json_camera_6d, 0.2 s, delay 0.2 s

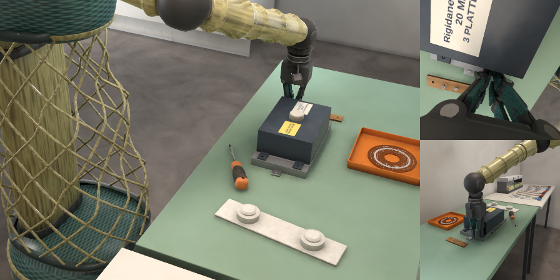R 244 -101 1709, -3 84 55, -92 -24 32, 8. Camera 1701, 3 -84 -54
{"arm": {"position": [0.244, -0.101, 1.709], "rotation": [-0.399, 0.493, -0.773, -0.917, -0.239, 0.321], "gripper": 0.008}}

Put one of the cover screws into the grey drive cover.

{"arm": {"position": [0.244, -0.100, 1.709], "rotation": [-0.398, 0.494, -0.773, -0.917, -0.239, 0.320], "gripper": 0.022}}
